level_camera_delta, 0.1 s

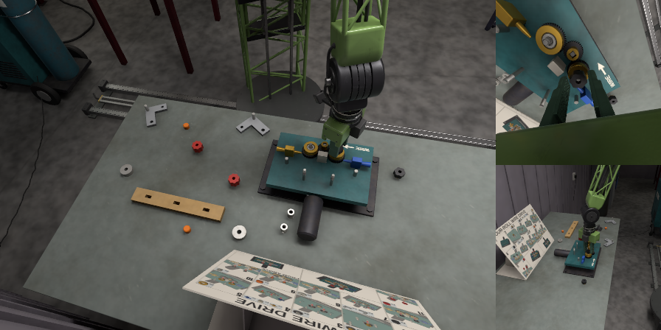R 159 707 485, 0 100 0, 62 0 78, 32. Base. Camera 1648, -8 84 54, 100 10 0

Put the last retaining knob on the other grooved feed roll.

R500494500500500500508 B500500500
